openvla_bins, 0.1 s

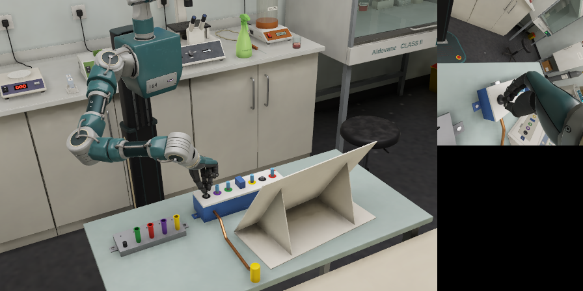R -43 136 1521, 22 90 38, 43 -43 79, 4, tips 15 36 124, 24 56 125, 7 53 125, -10 43 56, -22 42 51. Base. Camera 968, -4 -87 -49

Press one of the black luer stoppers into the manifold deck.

128 129 129 127 128 128 0 128 128 128 128 128 128 128 128 128 128 128 128 128 128 128 128 128 128
